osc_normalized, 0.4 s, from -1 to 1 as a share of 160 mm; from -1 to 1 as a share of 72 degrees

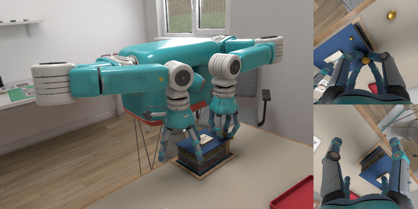R 347 -266 950, 0 0 -100, -1 100 0, 126, tips 0 -73 123, 72 0 123, 0 73 123, -72 0 123. L 376 -109 948, 1 0 -100, -26 97 0, 20, tips 0 16 123, 16 0 123, 0 -17 123, -17 0 123. Base. Camera 780 -653 1308, -76 55 -36, 61 79 -8

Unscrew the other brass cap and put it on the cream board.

[0.000, 0.000, 0.000, 0.000, 0.000, 0.000, -0.99, 0.000, 0.000, 0.000, 0.000, 0.000, 0.000, 0.000, 0.000, 0.000, 0.000, 0.000, 0.000, -0.001, -0.002, -0.005, -0.002, -0.001, 0.351, 0.98, 0.000, -0.049, -0.028, -0.066, 0.000, -0.037, 0.000, 0.071, -0.038, 0.069, 0.000, -0.039, 0.000, 0.000, 0.000]
